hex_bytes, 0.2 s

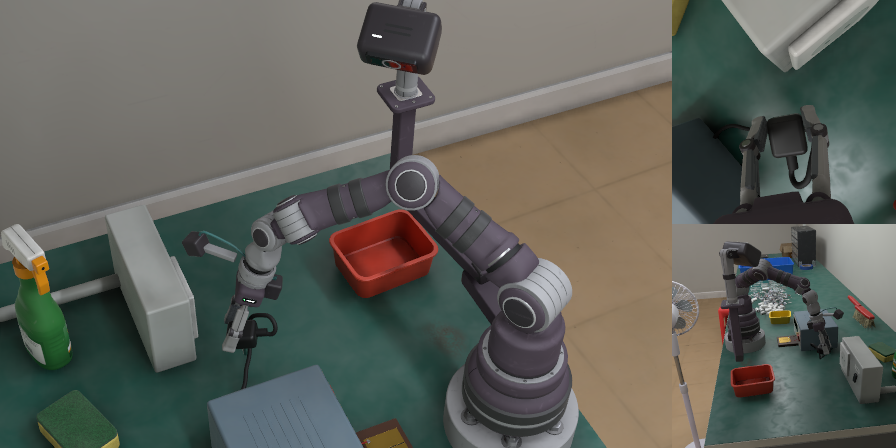R -122 1131 953, -31 95 -1, -1 1 100, 35. Camera 1209, 1 70 71, 100 -1 0

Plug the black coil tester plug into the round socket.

7B87E37D388185C66EFF7
